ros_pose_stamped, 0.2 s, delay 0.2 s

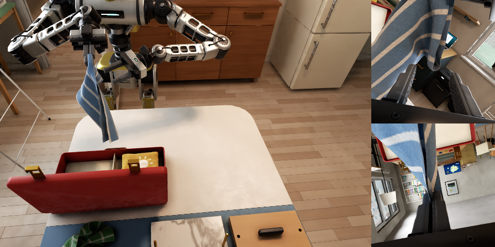R 497 19 439, 93 18 -31, -19 98 0, 2. L 411 52 334, 62 -78 -11, -72 -62 31, 50. Base. Camera 1200 312 841, -73 2 -68, 0 100 3
right_pose: {position: {x: 0.4973, y: 0.0189, z: 0.4387}, orientation: {x: -0.076, y: 0.807, z: 0.058, w: 0.583}}
right_gripper: {position: 0.0022}
left_pose: {position: {x: 0.4114, y: 0.0516, z: 0.3343}, orientation: {x: 0.716, y: -0.212, z: 0.545, w: 0.381}}
left_gripper: {position: 0.0504}
base: {forward: 0.0000, left: 0.0000, turn_left: 0.000}

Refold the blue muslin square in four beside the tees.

right_pose: {position: {x: 0.4971, y: 0.0189, z: 0.4388}, orientation: {x: -0.076, y: 0.806, z: 0.058, w: 0.584}}
right_gripper: {position: 0.0000}
left_pose: {position: {x: 0.4132, y: 0.0473, z: 0.3346}, orientation: {x: 0.716, y: -0.212, z: 0.545, w: 0.382}}
left_gripper: {position: 0.0474}
base: {forward: 0.0000, left: -0.0001, turn_left: 0.000}
